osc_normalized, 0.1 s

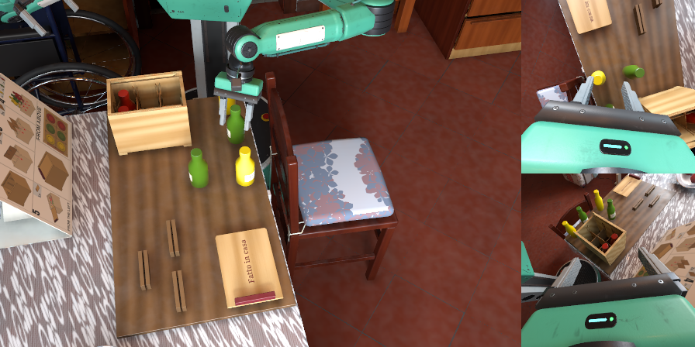R 424 -340 379, 36 68 -64, 88 -47 -1, 110. L 645 147 257, 34 -7 -94, -21 -98 0, 54. Base. Camera 1592 250 1281, -61 -2 -79, -6 100 2

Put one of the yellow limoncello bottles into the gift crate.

[0.000, 0.000, 0.000, 0.000, 0.000, 0.000, -1.00, 0.000, 0.000, 0.000, 0.000, 0.000, 0.000, 0.02, -0.062, 0.022, 0.029]
